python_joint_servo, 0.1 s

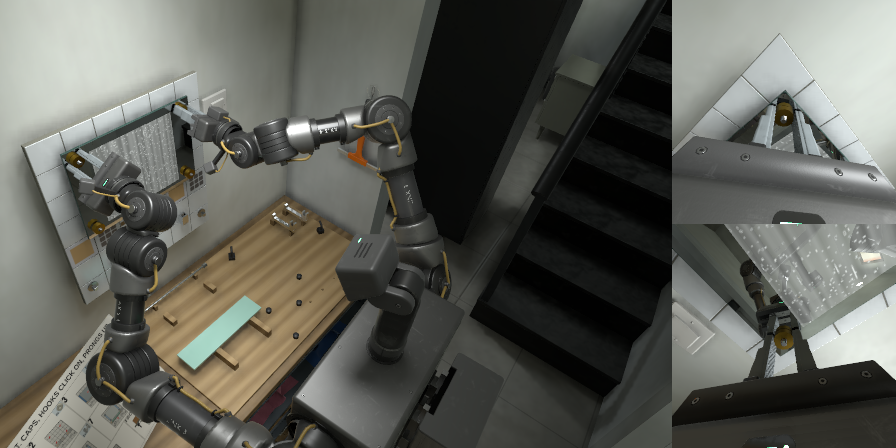R joints 147 17 -133 98 -43 -38 -167, 719 -190 650, 100 -5 0, 5 90 42, 25. L joints 81 5 -34 91 -7 -80 77, 733 81 651, 100 -5 -1, -4 -81 58, 25. Torso joints 761. Base. Camera -57 506 1315, 31 -64 -70, -84 -54 12
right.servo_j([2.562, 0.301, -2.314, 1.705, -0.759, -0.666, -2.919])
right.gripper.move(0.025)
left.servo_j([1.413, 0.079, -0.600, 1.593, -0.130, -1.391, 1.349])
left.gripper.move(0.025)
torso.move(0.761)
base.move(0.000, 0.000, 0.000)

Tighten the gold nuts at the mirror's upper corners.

right.gripper.move(0.015)
left.servo_j([1.414, 0.078, -0.601, 1.594, -0.130, -1.392, 1.348])
left.gripper.move(0.015)
